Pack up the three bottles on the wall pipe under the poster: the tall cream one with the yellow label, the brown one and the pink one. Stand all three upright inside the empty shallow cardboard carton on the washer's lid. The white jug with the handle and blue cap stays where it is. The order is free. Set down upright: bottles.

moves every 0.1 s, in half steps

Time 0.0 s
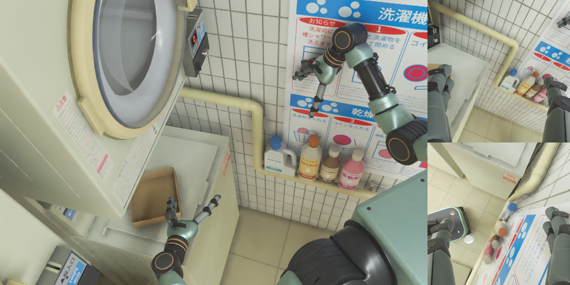C555 R543739451457590499484494599126t500425646i512574647m488574647e602720389 L453760375521529593594469488126t500575645i512426647m488426647e474714254

R503500501t500501500i500499500m500499500 L503498501t500499500i500501500m500501500
R502508499501496497500t500509500i500491500m500491500 L507502506501500502500t500491500i500509500m500509500
R504518500505490496500t500512500i500488500m500488500 L516508513504502505500t500492502i500503501m500503501
R510534503507482491500t500511500i500489500m500489500 L532514526506506509500t500489503i500508502m500508502
R511550506510476487500t500508499i500490499m500490499 L542522537506508510500t500498499i500504499m500504499
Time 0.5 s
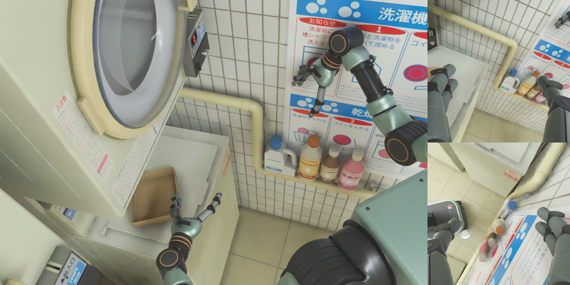C555 R544744452461592498475492596107t500437646i512561647m488561647e601721388 L457763379523527594595474485116t500565648i512433648m488433648e477719257

R509558507511472485500t500507500i500489500m500489500 L546528546507508512500i500503499m500503499
R507562508511470485500t500506500i500489500m500489500 L545528549505508513500i500501499m500501499
R507560506511468485500t500506500i500488500m500488500 L546528551503508512500t500499499i500502499m500502499
R507560506511468485500t500507500i500489500m500489500 L543528550501506513500t500497501i500503501m500503501
R509556505512470487500t500508500i500489500m500489500 L541526550499506513500t500486503i500512502m500512502
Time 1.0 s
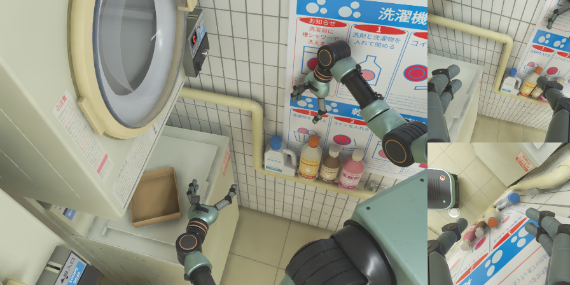C555 R545760454475597498448488584081t500447646i512545647m488545647e599720387 L468771392525527593596485478109t500564646i512438647m488438647e490733270

R511556506512470487500t500508500i500490500m500490500 L543526550499508513500t500496501i500503501m500503501
R513558506512470487500t500508500i500495500m500495500 L544526552497508514500t500490501i500508501m500508501
R513556506512468487500t500509500i500496500m500496500 L544526552497506514500t500503499i500498499m500498499
R512554504510468487500t500509500 L544524552497506514500t500506498i500495498m500495498
R512554504510470487500t500499500i500498500m500498500 L544524552497506514500
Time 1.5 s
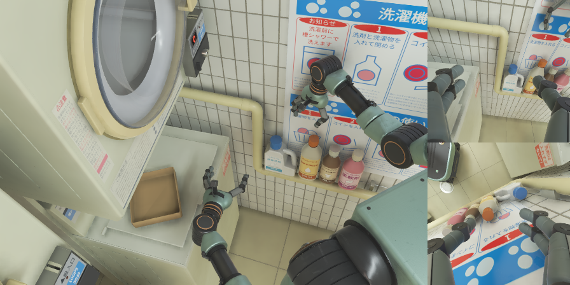C555 R548775456486599503425488565061t500459646i512537647m488537647e598720386 L479778406528532591596496472103t500561646i512441647m488441647e500740285

R512554504512470487500t500505499i500493499m500493499 L544522552495506515500
R515554505512468487500t500504500i500499500m500499500 L546522551493506516500i500498500m500498500
R515554505511468489500t500509499i500495499m500495499 L545524549494504517500
R517552504511468489500t500502500i500503500m500503500 L546522551496504517500
R518552502510468487500i500502500m500502500 L546522553494504517500
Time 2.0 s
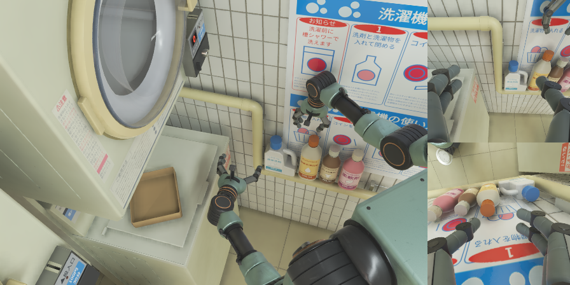C555 R552790457495599510409492540052t500464645i512534646m488534646e597721385 L490785420527540588594509468109t500563645i512438647m488438647e509742299

R516552502510468487500 L546522553493506516500
R516552502509468490500 L546522551493504516500
R518550502509466490500 L546522551492504518500
R518542502509470490500 L543518545494504517500
R515532500508478493500 L535512534494504513500
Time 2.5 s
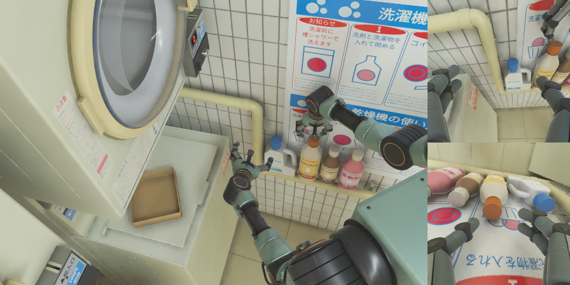C555 R556802458501599517401499512055t500463645i512535646m488535646e597721385 L500791433524548584591520463109t500563645i512438647m488438647e517741313

R510520498505488496500 L523508519
L509500507499500503500
R502500499500498500500
hold
hold
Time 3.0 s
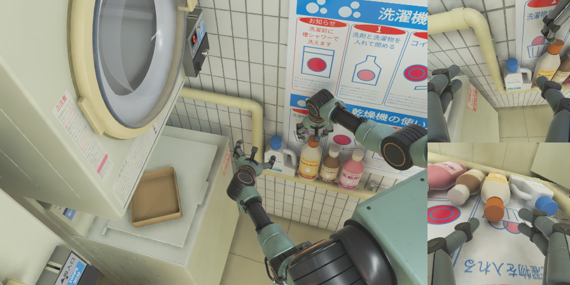C555 R556804458502598518400500508055t500463645i512535646m488535646e597721385 L502791435523550584590521462109t500563645i512438647m488438647e519740316

hold
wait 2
R506498498 L504498499
hold
R504498499 L504498499
hold
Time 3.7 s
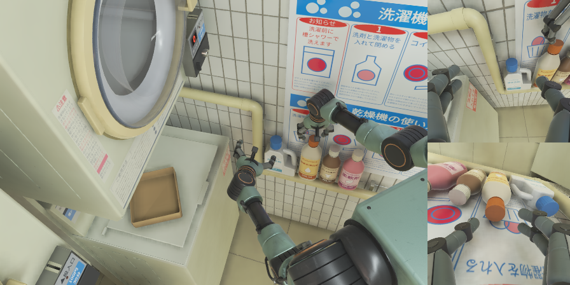C555 R557804458502598518400500508055t500463645i512535646m488535646e598721385 L502791435523550584590521462109t500563645i512438647m488438647e519740316

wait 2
R502496499e499508496 L504496499
Re501520491 Le502516495
Re499534487 Le504526494
Re499540487 Le504534494
Re499544487 Le503538492
